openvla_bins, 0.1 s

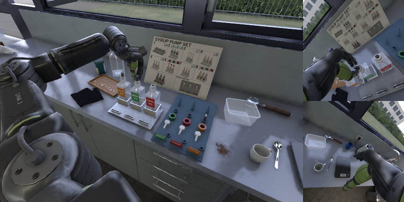R 492 19 293, 0 76 65, 74 -44 51, 96, tips 15 -12 123, 21 106 124, 4 106 125, -13 107 122, -28 104 102. L -69 -118 701, -3 75 66, -47 57 -67, 15, tips 15 -32 124, 24 -62 125, 6 -62 126, -10 -41 60, -22 -40 55. Base. Head 48 41. Camera 578, 0 -75 -66

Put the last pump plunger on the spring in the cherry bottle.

128 128 128 128 128 128 255 128 128 128 128 128 128 128 128 128 128 128 128 128 128 128 131 122 122 128 128 128 45 128 128 128 128 128 128 128 128 128 128 128 128 128 128 129 128 128 128 128 128
